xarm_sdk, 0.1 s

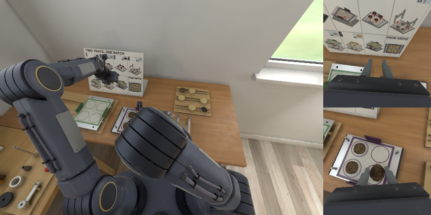R 418 105 75, 50 8 -86, 16 -99 0, 44. L 655 282 176, 49 -9 -87, -17 -98 0, 28. Base. Camera 47 1 718, 60 -1 -80, -1 -100 0
right.set_servo_cartesian([417.7, 104.6, 75.4, 179.7, -30.6, 9.1])
right.set_gripper_position(337)
left.set_servo_cartesian([654.9, 281.7, 176.4, 179.9, -29.8, -10.0])
left.set_gripper_position(220)
base.move(0.0, 0.0, 0.0)

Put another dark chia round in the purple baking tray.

right.set_servo_cartesian([407.6, 118.9, 50.7, 180.1, -30.5, 9.4])
right.set_gripper_position(331)
base.move(0.1, -0.1, 0.0)
